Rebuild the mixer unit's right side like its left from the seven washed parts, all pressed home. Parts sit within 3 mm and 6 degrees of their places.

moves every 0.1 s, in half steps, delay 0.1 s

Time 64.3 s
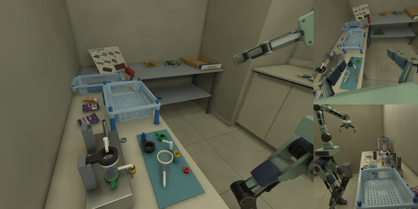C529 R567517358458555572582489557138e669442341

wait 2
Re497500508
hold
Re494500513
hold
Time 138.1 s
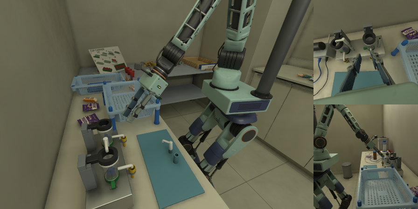C529 R479576367439576476462499593033e572453395

R553512492504540499500
R554514490502544499500
R557516491501546497500
R558516490501548497500
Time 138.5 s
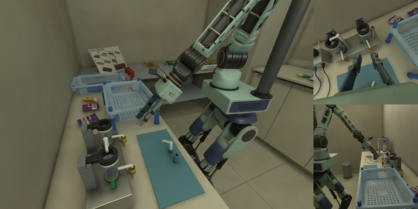C529 R491579366437577497494499600033e593459378

R560518489500550500500
R562520489500550500500
R565524490502550499500
R564526492501548497500e566568459
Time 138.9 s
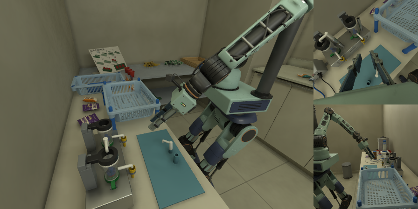C529 R503582364439578518527499596033e613473366

R567534491499548498500
R570542492499548498500
R561550498501544497500e511548472
R548556501500536496500
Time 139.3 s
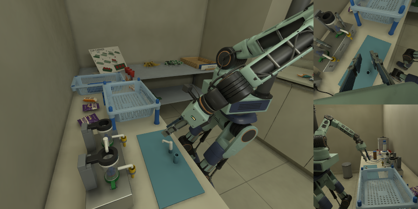C529 R518591362450578537558499581033e621487359

R526550505499526496500
R510538505499514498500
R501522504
hold
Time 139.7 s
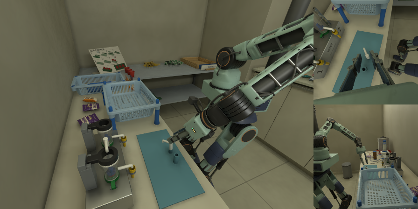C529 R521600363456579543568498573033e619492355

hold
hold
hold
R494518507498500501500
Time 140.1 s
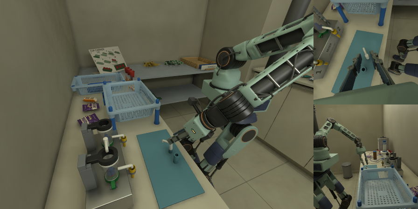C529 R521599363456579543568498574033e619492355

R490534513496498501500
R493540509
R499536503
R500530500500498500500
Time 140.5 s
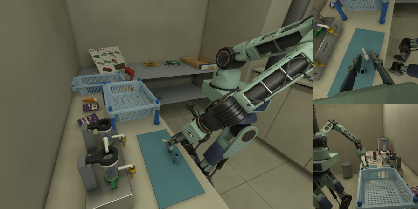C529 R520607365455579541567500574033e617495353

R500522500
R500512500
hold
hold
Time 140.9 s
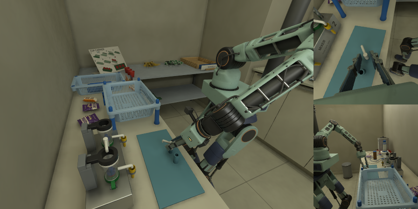C529 R520610364454579541566500575033e616497352

R500500500500500500467
hold
hold
hold
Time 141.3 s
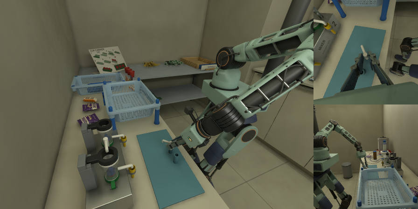C529 R520610364454579541566500575014e616497352

hold
hold
hold
hold
